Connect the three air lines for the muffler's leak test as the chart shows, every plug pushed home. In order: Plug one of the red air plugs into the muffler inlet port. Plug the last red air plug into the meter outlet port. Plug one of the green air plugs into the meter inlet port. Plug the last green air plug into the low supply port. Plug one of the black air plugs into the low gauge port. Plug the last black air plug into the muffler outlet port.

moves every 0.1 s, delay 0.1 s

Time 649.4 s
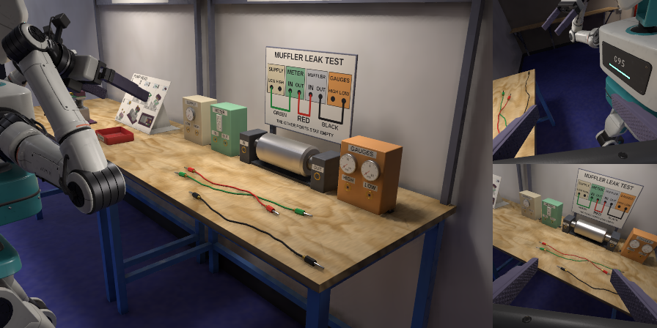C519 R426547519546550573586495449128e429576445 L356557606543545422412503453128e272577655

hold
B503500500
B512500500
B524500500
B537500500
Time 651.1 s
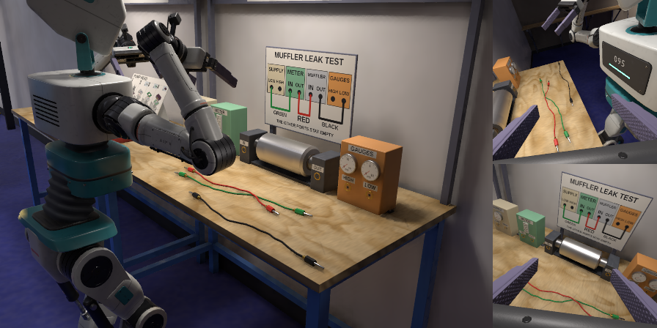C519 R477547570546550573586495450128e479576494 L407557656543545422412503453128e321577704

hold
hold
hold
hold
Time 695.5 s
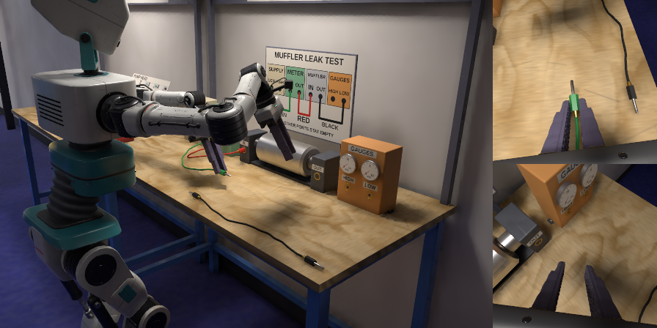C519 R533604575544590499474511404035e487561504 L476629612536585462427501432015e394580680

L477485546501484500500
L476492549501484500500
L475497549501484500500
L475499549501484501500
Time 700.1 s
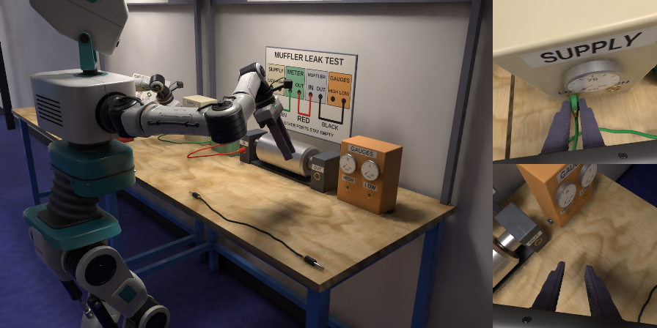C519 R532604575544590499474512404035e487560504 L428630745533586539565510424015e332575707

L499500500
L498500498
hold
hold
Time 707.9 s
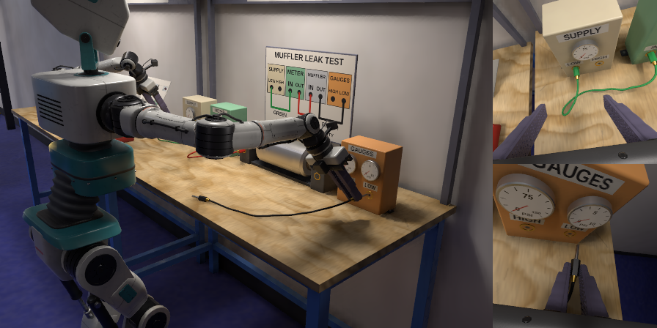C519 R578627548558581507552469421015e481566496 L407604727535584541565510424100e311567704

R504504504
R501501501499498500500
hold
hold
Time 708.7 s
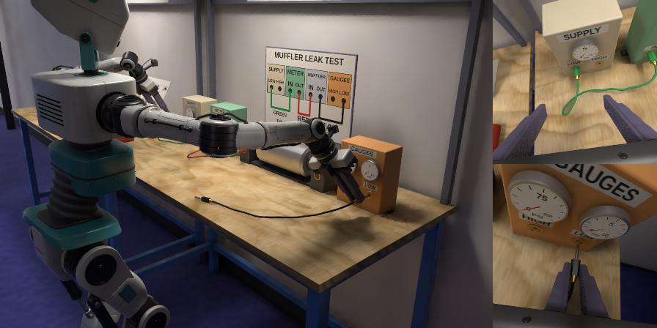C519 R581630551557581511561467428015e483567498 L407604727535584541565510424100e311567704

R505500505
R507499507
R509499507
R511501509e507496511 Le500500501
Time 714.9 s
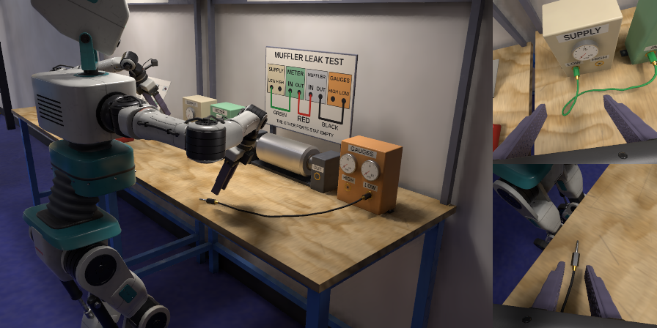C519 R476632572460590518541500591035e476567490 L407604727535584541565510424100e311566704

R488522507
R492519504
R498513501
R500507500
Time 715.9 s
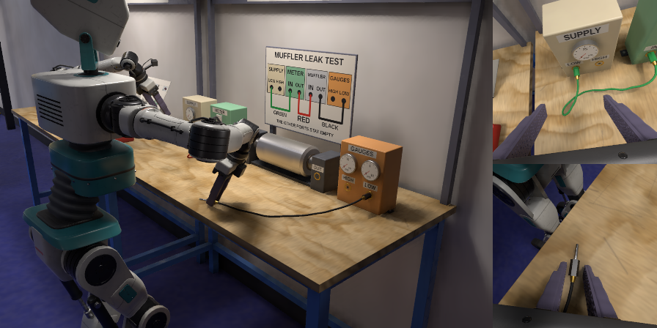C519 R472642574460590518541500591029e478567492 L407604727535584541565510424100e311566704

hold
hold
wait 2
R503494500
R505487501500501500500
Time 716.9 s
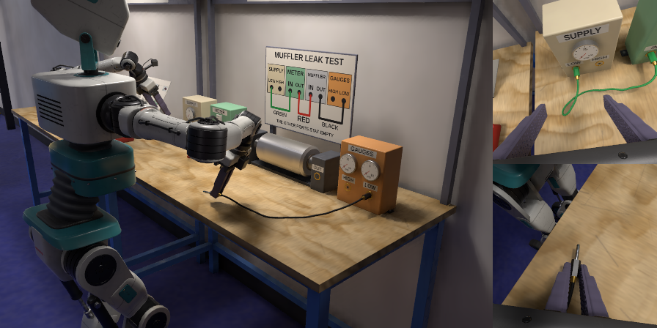C519 R475635575463590521548499587015e476567490 L407604727535584541565510424100e311566704

R518481505500518498500
R521484504500519498500
R523488504501519499500
R525490505501518499500
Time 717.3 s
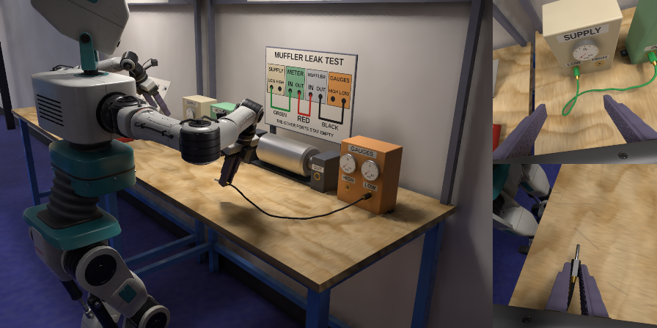C519 R483626577473591530570497571015e473567487 L407604727535584541565510424100e311566704

R526493505500518498500
R528496505500519497500
R528498504500519498500
R528499504500519498500
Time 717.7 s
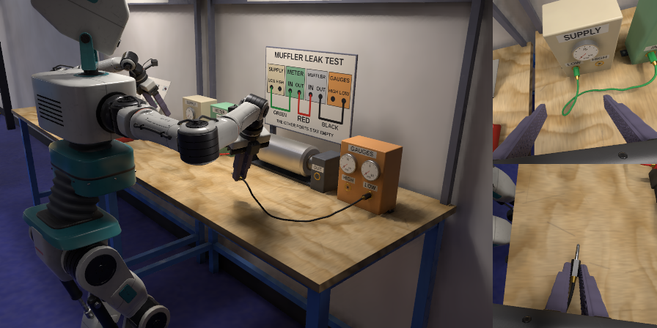C519 R494623579484591537587495549015e472567486 L407604727535584541565510424100e311566704

R527499504501518498500
R527499504501518498500
R528499504500519497500
R528500504500519497500
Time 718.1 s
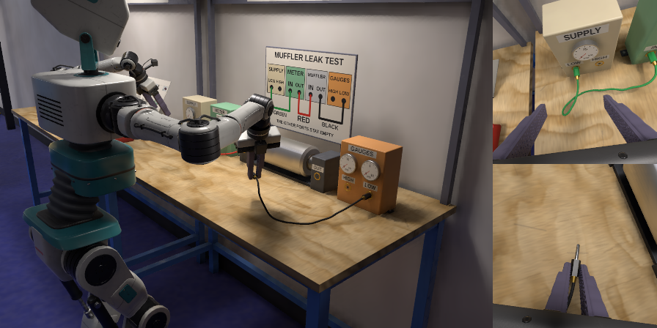C519 R506623581497591541597493523015e473566487 L407604727535584541565510424100e311566704

R528500503500518498500
R528499502501518498500
R528499503501519498500
R527500503500519498500
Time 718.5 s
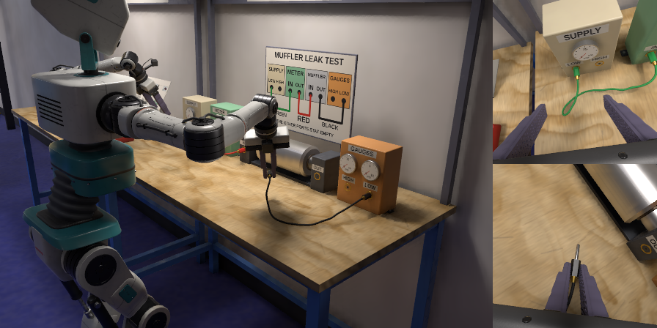C519 R519623582511591540599490495015e476566489 L407604727535584541565510424100e311566704

R527500504500518498500
R527501504500518497500
R527503504500519497500
R526505505500519498500
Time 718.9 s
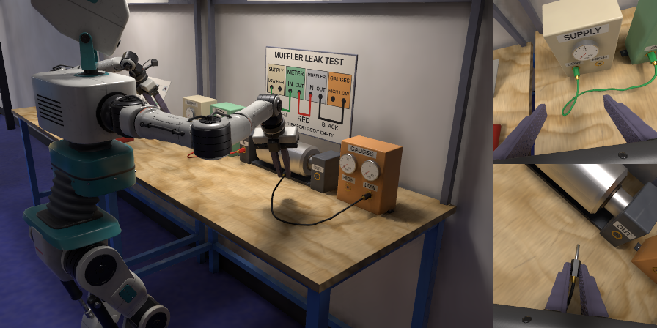C519 R530623584524591535594487468015e480566494 L407604727535584541565510424100e311566704

R525507506501519498500
R523509507501519498500e512498517 Le500500501
R519510507500518498500e512497518 Le500500501
R515510507500518498500
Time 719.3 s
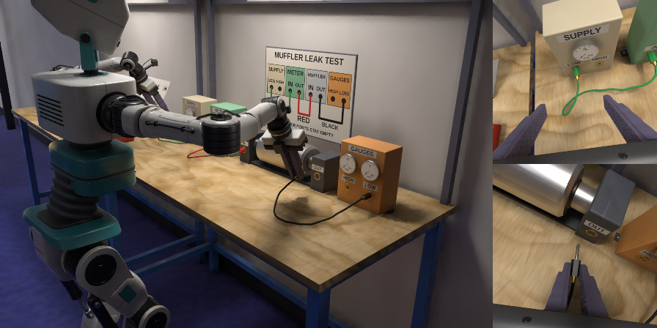C519 R541626586535590527580486442015e485566500 L407604727535584541565510424100e311566704

R511509505500516498500
R507507504500512498500
R504503502500506499500
hold
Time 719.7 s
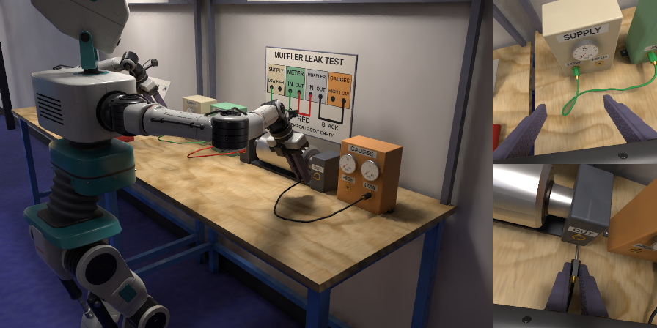C519 R546630589543589518564484425015e489566507 L407604727535584541565510424100e311566704

hold
hold
R501501503
R503501505
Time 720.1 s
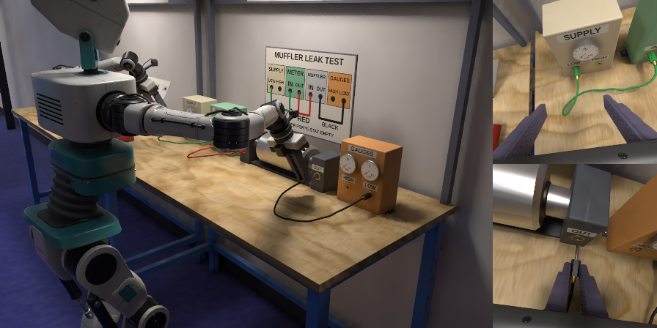C519 R547630589543589517563483424015e490566508 L407604727535584541565510424100e311566704

R504501505
R504500504
R505500505
R507500506
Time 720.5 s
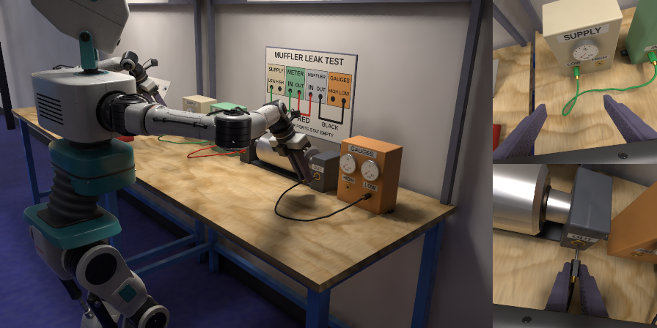C519 R549630591543589517563484425015e491566510 L407604727535584541565510424100e311566704

R509500508
R511500509500500500500
R510500508
R511500509e505496512 Le500500501
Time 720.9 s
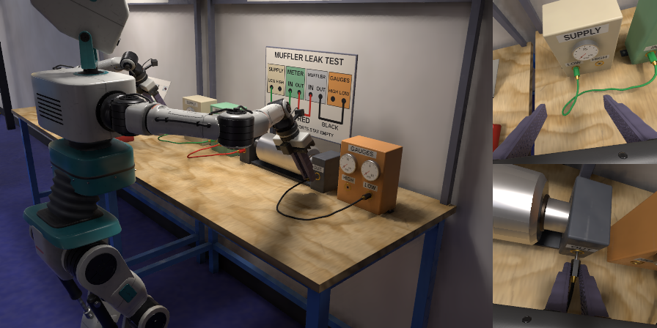C519 R552630594543589517563484424015e492567514 L407604727535584541565510424100e311566704

R511501509
R513501510
R512501509
R509501507
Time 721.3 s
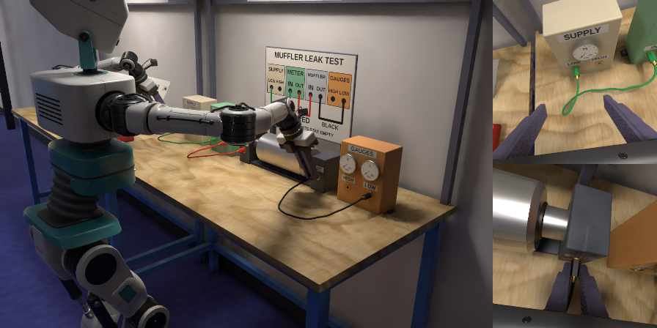C519 R555630596542589516564484425015e494566518 L407604727535584541565510424100e311566704

R505501504
R502501501
R500501499
R498500498
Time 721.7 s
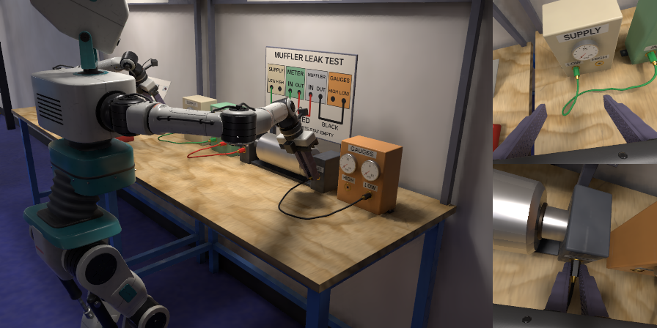C519 R555630596542589516564484425015e494566518 L407604727535584541565510424100e311566704

hold
R498500499
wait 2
R499500499
R500500500500500500520
hold
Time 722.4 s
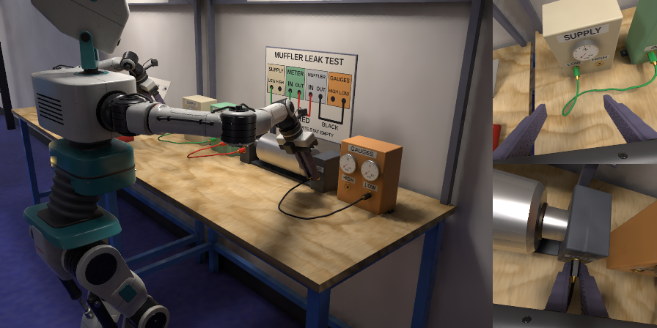C519 R555630596543589517564484425015e494566517 L407604727535584541565510424100e311566704

hold
hold
hold
hold
R499499499
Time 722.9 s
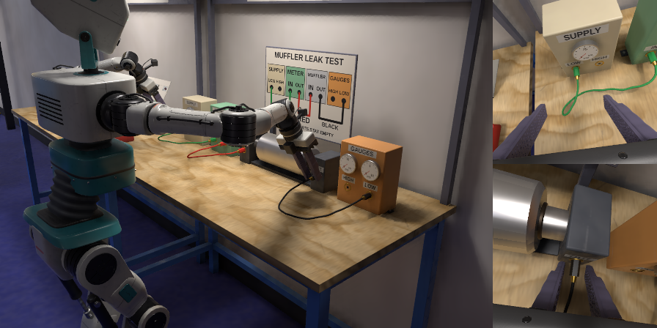C519 R555630596543589517563484425035e494566517 L407604727535584541565510424100e311566704

R493492496
R486483492
R478473487
R471467482500500500540
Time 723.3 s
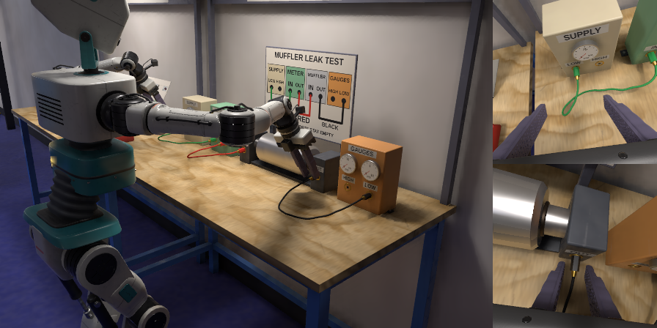C519 R551627594543588517563483425035e492565514 L407604727535584541565510424100e311566704

R468465478500500501540
R469465477500500501540
R472468478500500501540
R475473479499500501540
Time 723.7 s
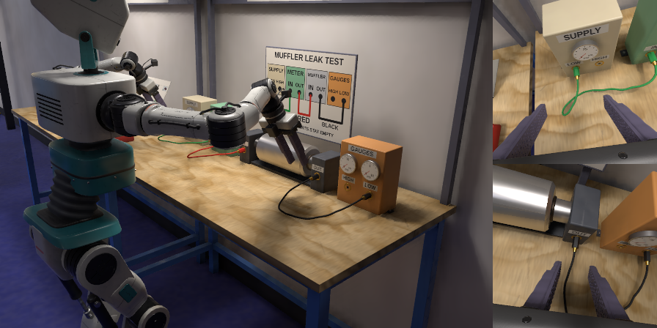C519 R539612586544588518563484424059e487563503 L407604727535584541565510424100e311566704

R480479483499500501523
R486485488
R492492494
hold
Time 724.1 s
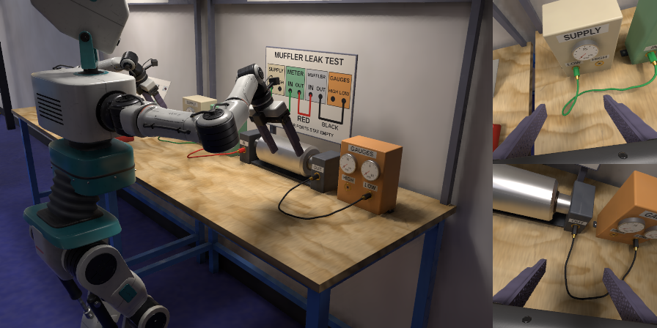C519 R530602578543588517564484425100e482563497 L407604727535584541565510424100e311566704

R500500500500500500500
hold
hold
hold
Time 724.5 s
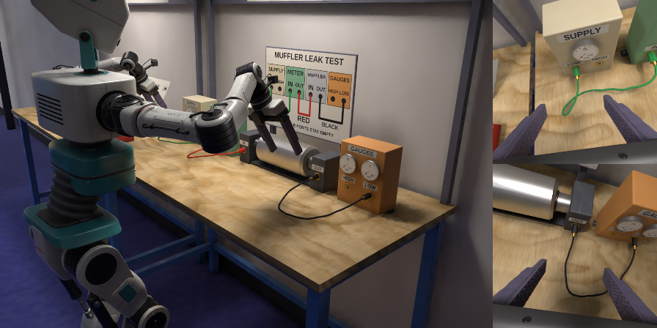C519 R529601578543588517564484425100e482563496 L407604727535584541565510424100e311566704

hold
hold
hold
hold
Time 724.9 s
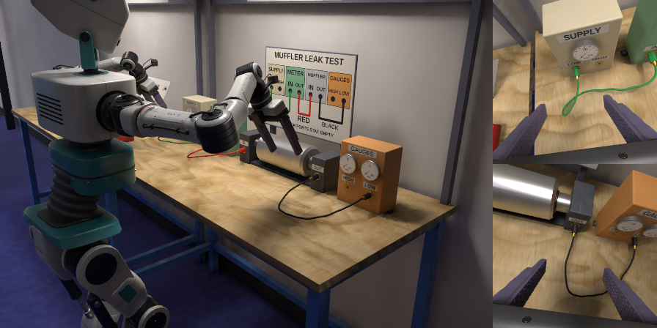C519 R529601578543589517564484425100e482563496 L407604727535584541565510424100e311566704

done
